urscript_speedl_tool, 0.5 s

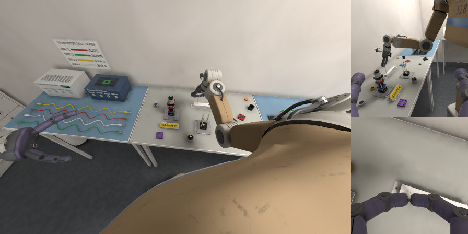R 154 547 557, -7 91 40, 99 0 16, 1, tips 0 -9 129, 0 8 130. L -317 314 160, 96 7 29, 28 12 -95, 126, tips 0 75 146, 0 -74 147. Base. Camera 646, 0 81 58, 100 0 0

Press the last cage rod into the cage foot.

speedl(in_tool([0.017, 0.000, -0.037, 0.00, 0.00, 0.00]), a=5) # right
rq_move(254) # right
set_thumb([0.000, 0.003, 0.001]) # right
set_index([0.000, -0.003, -0.001]) # right
speedl(in_tool([0.000, 0.000, 0.000, 0.00, 0.00, 0.00]), a=5) # left
rq_move(0) # left
set_thumb([0.000, 0.000, 0.000]) # left
set_index([0.000, 0.000, 0.000]) # left
set_base([0.000, 0.000, 0.000])
